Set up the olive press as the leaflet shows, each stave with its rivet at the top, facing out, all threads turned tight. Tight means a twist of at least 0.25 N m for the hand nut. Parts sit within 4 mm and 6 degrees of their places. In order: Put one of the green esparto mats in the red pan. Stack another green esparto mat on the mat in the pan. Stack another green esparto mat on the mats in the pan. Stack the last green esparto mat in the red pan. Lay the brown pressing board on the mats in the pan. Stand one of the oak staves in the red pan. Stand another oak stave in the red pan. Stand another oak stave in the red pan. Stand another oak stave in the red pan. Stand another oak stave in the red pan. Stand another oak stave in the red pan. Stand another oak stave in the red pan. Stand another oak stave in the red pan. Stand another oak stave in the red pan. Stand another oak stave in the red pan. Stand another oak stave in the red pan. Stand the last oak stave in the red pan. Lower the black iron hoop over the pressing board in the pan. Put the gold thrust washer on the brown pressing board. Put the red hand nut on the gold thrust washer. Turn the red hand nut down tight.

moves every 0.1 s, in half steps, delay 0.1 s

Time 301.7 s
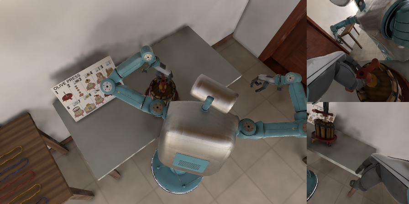C564 R673791415472594480442500582014t515526624i515567625m506544574e708764338 L525771419498600494401499515031t516476624i522429625m504432625e448759401

L500502502494500499500t502482495
L501508504489500498500
L499510506489500498500
L499512504492500500500
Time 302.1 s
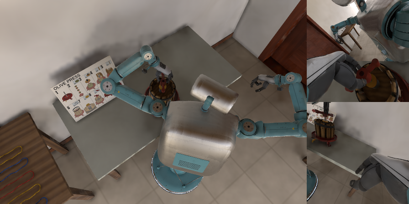C564 R673791415472594481442500582014t515526624i515567625m506544574e708764338 L525772419498599490401500515031t516476624i522429625m504432625e448759401

L500512500
L502512500
L500508500
L500506500
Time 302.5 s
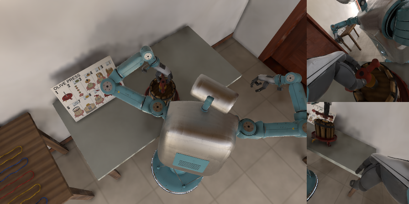C564 R673790415472594481442500582014t515526624i515567625m506544574e708764338 L525776419499599486401501515031t516477624i522429625m504432625e447760401

hold
hold
L502502500500518500500t502480495m500502499
L502502500500534500500
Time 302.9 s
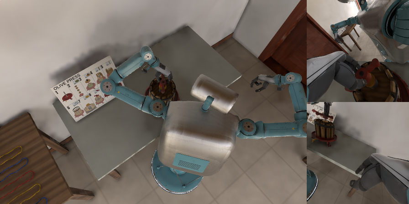C564 R673790415472594481442500582014t515526624i515567625m506544574e708764338 L525776419498599487402501519030t516477624i521429625m504433625e448760402

L502502500500540500500
L504502499500540500500i499516495
L504502499500542500500
L504502499500542502500e521486534
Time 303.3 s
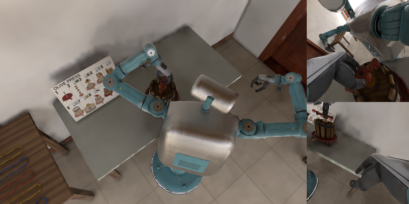C564 R673791415472594480442500582014t515526624i515567625m506544574e708764338 L525776419495599487410501543030t516476624i521429625m504433624e451759407

L502500498500542500500t502479494i499517495m501502499
L502504498500538500500t501484496i499513497
L502504500500524500500t500494499i500504499m500501500
Lt500501500i500499500m499500500
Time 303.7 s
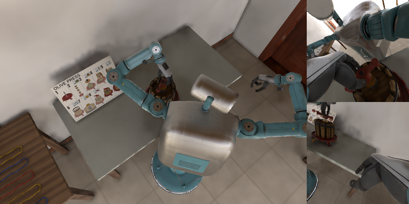C564 R673791415472594481442500582014t515526624i515567625m506544574e708763338 L526776419492599489425501566031t516477624i521429625m505433624e456757414

Lt500501500i500499500m499499500
Lt500502500i500498500m500498500
Lt500502500i500498500m500497500
Lt500506500i500494500m500492500
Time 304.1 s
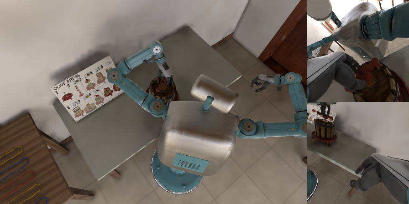C564 R673791415472594480442500582014t515526624i515567625m506544574e708763338 L526776419492599490426501568035t516479624i521426625m504431624e456757415

Lt499508500i500493500m500490501
Lt499506500i500496500m500492501
Li500498500
Lm500498500
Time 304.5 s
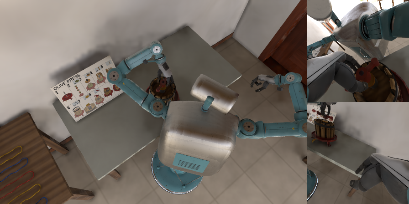C564 R673790415472594481442500582014t515526624i515567625m506544574e708763338 L526776419492599490426501568051t515487624i522420625m504420625e456757415

hold
L500498500
L500492500
L500482500
L500472500
L500466500
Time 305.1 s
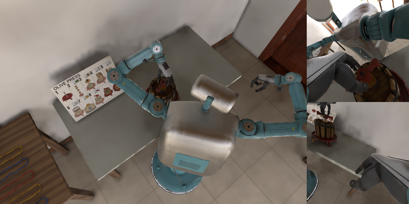C564 R673790415472594481442500582014t515526624i515567625m506544574e708763338 L526774419492599490426501568052t515487624i522420625m504420625e457756416

L500468500
L500476500
hold
hold
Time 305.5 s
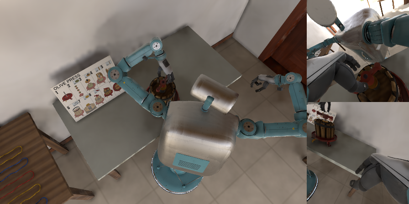C564 R673791415472594481442500582014t515526624i515567625m506544574e708763338 L526768419492599490426501568052t515487624i522420625m504420625e458754417

L500500500
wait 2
Lt504498501i500496500m500499500
Lt528484499i501484499m500487502
Lt549461487i502463492m500462499
Lt548441469i504452481m501443487
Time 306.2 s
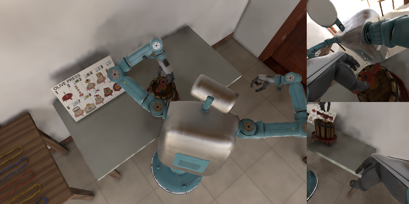C564 R673791415472594481442500582014t515526624i515567625m506544574e708763338 L526768419492599490426501568053t524483625i522414625m504416626e458754417

Lt520432456i504458475m501445476
Lt491444461
Lt484469478i501489490
Lt491491494i499500501m500498498
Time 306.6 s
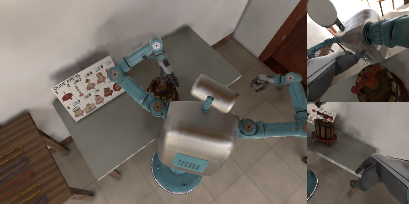C564 R673790415472594481442500582014t515526624i515567625m506544574e708763338 L526768419492599490426501568037t570409582i526362602m504352607e458754417

Lt497507506i494520517m499517512
Lt494521512i490552529m499570519
Lt483534512i493581521m501599487
Lt471543501i498571507m503581459
